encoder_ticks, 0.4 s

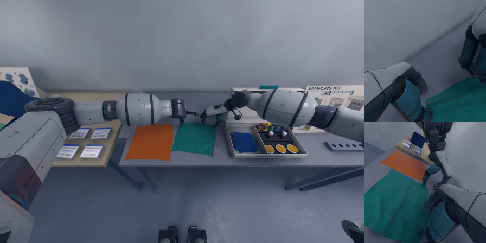R joints 80 56 -89 102 94 -43 -33, 629 -180 59, 0 0 -100, 34 94 0, 46, tips 21 25 153, 30 91 155, 6 91 155. L joints 82 32 -95 105 30 -73 86, 676 3 43, 1 -1 -100, -100 0 -1, 48, tips 21 -24 153, 30 -92 154, 6 -92 154. Torso joints 546. Base. Head 0 50. Camera 135 0 671, 64 0 -77, 0 -100 0
2961,2687,1033,3209,3118,1562,1673,46,21,25,153,30,91,155,6,91,155,2979,2414,962,3246,2395,1219,3025,48,21,-24,153,30,-92,154,6,-92,154,546,0,0,2048,2048,2617

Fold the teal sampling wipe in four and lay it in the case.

2971,2733,1002,3329,2868,1606,2053,38,21,27,153,30,89,154,6,89,155,2999,2434,963,3304,2414,1188,3027,40,21,-26,153,30,-91,154,6,-90,154,546,0,0,2048,2047,2617
